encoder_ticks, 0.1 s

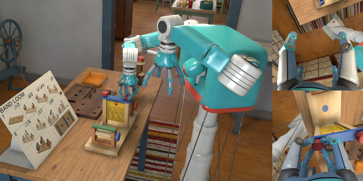R joints 68 26 -60 99 73 -101 163, 405 -59 204, 0 0 -100, 11 -99 0, 21, tips 0 -18 122, 17 0 122, 0 17 122, -18 0 122. L joints 93 77 -60 118 -64 102 -23, 348 269 433, 0 0 -100, 0 -100 0, 126, tips 0 73 123, 73 0 123, 0 -73 123, -73 0 123. Torso joints 554. Base. Camera 695 1226 915, -22 -86 -46, -97 22 6
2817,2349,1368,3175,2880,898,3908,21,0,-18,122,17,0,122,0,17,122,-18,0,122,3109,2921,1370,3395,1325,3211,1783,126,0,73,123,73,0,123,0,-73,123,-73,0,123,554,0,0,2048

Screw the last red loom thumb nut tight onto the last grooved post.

2816,2351,1367,3178,2880,898,3904,8,0,-16,121,14,0,120,0,14,120,-15,0,120,3109,2921,1370,3395,1325,3212,1783,126,0,73,123,73,0,123,0,-73,123,-73,0,123,554,0,0,2048
